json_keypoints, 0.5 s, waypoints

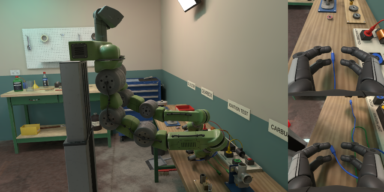R 495 -140 31, -10 76 -64, 99 14 0, 22, tips 18 -19 131, 18 19 130, -18 19 130, -18 -19 130. L 553 151 51, 1 77 -64, 100 -1 0, 21, tips 18 19 131, 18 -19 131, -18 -19 131, -18 19 131. Base. Camera 147 -1241 585, 8 98 -20, 100 -8 -3
{"right": {"points": [506.9, -230.6, 108.4, 473.6, -142.6, 30.9, 515.6, -136.8, 31.0], "thumb": [18.4, -19.4, 130.8], "index": [18.4, 19.0, 130.4], "middle": [-18.4, 18.7, 130.4], "ring": [-18.4, -19.1, 130.4]}, "left": {"points": [551.9, 58.6, 128.0, 573.1, 150.8, 51.3, 531.9, 151.0, 51.3], "thumb": [18.4, 18.7, 130.8], "index": [18.4, -18.6, 130.6], "middle": [-18.4, -18.9, 130.7], "ring": [-18.4, 19.0, 130.9]}, "base": [0.0, 0.0, 0.000]}

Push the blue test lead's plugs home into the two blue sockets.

{"right": {"points": [507.5, -230.6, 126.9, 474.1, -142.6, 49.5, 516.0, -136.8, 49.6], "thumb": [18.4, -19.3, 130.8], "index": [18.4, 19.1, 130.2], "middle": [-18.4, 18.5, 130.2], "ring": [-18.4, -19.2, 130.3]}, "left": {"points": [551.9, 58.7, 128.0, 573.2, 150.9, 51.3, 531.8, 151.1, 51.3], "thumb": [18.4, 19.4, 131.6], "index": [18.4, -18.8, 130.8], "middle": [-18.4, -19.0, 131.0], "ring": [-18.4, 18.9, 130.9]}}
